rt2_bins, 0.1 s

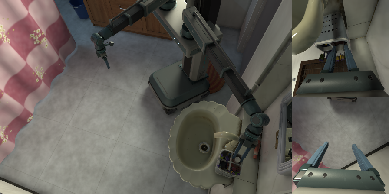R 656 15 944, 0 0 -100, 0 100 0, 80. L 272 1001 1002, 54 37 -75, -56 83 1, 26. Camera 730 1075 2167, -15 -47 -87, -90 43 -8

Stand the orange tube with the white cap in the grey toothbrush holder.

0 128 128 128 128 128 128 0 128 128 128 128 128 128 123
